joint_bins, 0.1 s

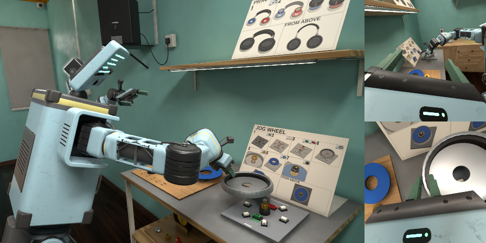R joints 90 72 -78 113 -128 62 55, 545 -397 109, 60 -7 -80, -11 -99 0, 19. L joints 75 52 -27 126 115 -46 142, 409 103 418, 19 -98 -7, -92 -15 -36, 110. Torso joints 459. Base. Camera -220 -1069 538, 60 78 -19, 78 -62 -5

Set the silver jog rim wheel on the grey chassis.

125 133 129 122 129 123 126 0 128 128 128 128 128 128 128 255 128 128 128 128
